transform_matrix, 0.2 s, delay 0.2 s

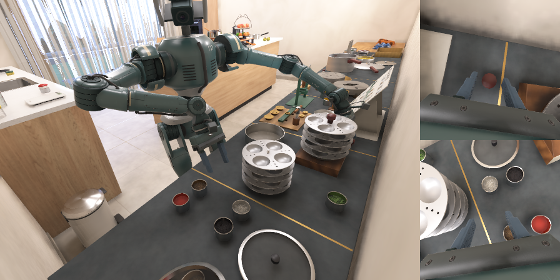R 468 -181 908, 46 4 -88, 8 -100 0, 64. L 615 481 812, 46 10 -88, 21 -98 0, 52. Base. Camera 925 -500 1350, -72 46 -52, 58 81 -7
right matrix: 0.882 0.082 0.465 0.468 0.072 -0.997 0.040 -0.181 0.467 -0.002 -0.884 0.908; gripper: 0.064
left matrix: 0.863 0.209 0.461 0.615 0.184 -0.978 0.099 0.481 0.471 -0.001 -0.882 0.812; gripper: 0.052
base: 0.000 0.000 0.000

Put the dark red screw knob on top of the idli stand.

right matrix: 0.882 0.082 0.465 0.468 0.071 -0.997 0.040 -0.180 0.467 -0.002 -0.884 0.908
left matrix: 0.862 0.214 0.460 0.615 0.189 -0.977 0.101 0.481 0.471 -0.001 -0.882 0.798
